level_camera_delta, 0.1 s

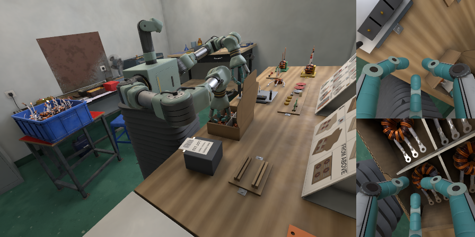R 143 417 749, 3 96 27, -8 27 -96, 24, tips 0 -20 146, 15 9 145, -19 10 146. L 332 320 983, 15 93 -33, 54 -35 -77, 25, tips 0 20 147, 18 -10 146, -18 -10 147. Base. Camera 472, -7 46 89, 99 16 0

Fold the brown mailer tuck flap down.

R500458499501500501501t500500500i500500500m500500500 L500500500500500500501t500500500i500500500m500500500 B500500500
